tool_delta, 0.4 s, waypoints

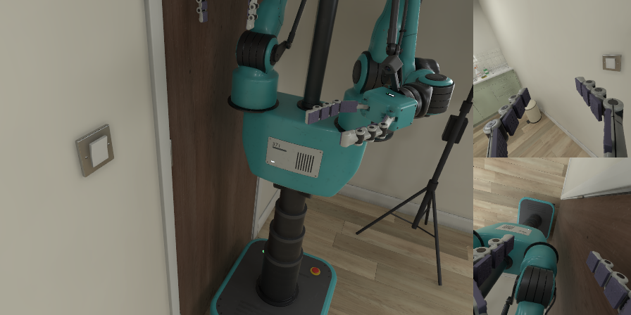R -17 188 913, 0 100 0, -90 0 43, 116. L 171 265 533, -88 8 -47, -46 3 88, 83. Camera 1583, 3 53 85, 100 -5 0

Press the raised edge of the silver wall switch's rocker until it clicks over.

R500500500500500500500 L478551575478483500440
